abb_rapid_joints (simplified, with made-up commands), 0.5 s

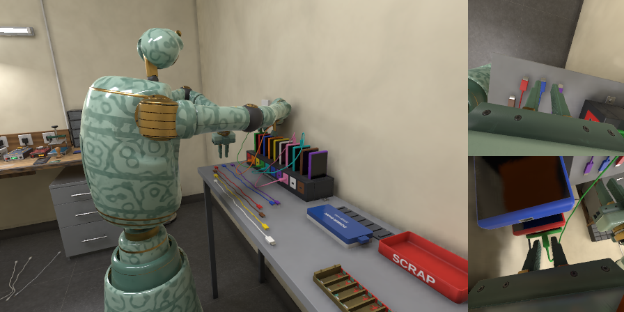R joints 94 -12 -76 33 -76 65 -79, 616 209 187, 0 85 -53, -100 0 0, 21. L joints 116 53 -120 122 -127 96 -50, 429 281 57, 0 20 -98, 100 1 0, 21. Torso joints 249. Base. Camera 35 -956 406, 33 91 -26, 93 -35 -4
T_ROB_R: MoveAbsJ [94.2,-12.1,-76.1,33.3,-76.4,64.8,-78.6], v10, fine, tool0;
T_ROB_R: g_MoveTo 21.2;
T_ROB_L: MoveAbsJ [115.7,53.3,-119.9,122.2,-126.7,96.4,-50.3], v10, fine, tool0;
T_ROB_L: g_MoveTo 20.8;
Set_torso [248.5];
Set_base [0.0,0.0,0.0];

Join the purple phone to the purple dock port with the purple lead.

T_ROB_R: MoveAbsJ [103.4,2.9,-80.9,60.0,-81.1,66.8,-58.1], v300, fine, tool0;
T_ROB_R: g_MoveTo 17.2;
T_ROB_L: MoveAbsJ [115.6,53.2,-119.9,122.1,-126.7,96.4,-50.2], v10, fine, tool0;
Set_base [0.2,0.0,0.0];
